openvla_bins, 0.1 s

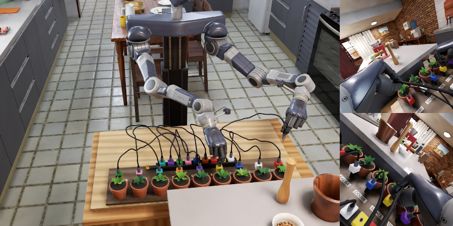R 215 194 1461, 12 93 35, 31 30 -90, 0, tips 17 43 123, 24 51 126, 7 58 127, -10 43 56, -22 42 51. L 480 72 1441, -35 91 21, 21 -15 97, 0, tips 14 -36 125, 23 -46 124, 6 -53 126, -10 -42 60, -21 -40 54. Base. Camera 1125, -2 -83 -56

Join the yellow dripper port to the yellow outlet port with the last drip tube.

128 128 128 128 128 128 0 128 128 128 128 128 128 128 128 128 128 128 128 128 128 128 128 128 128 128 128 128 0 128 128 128 128 128 128 128 128 128 128 128 128 128 128 128 128 128 128
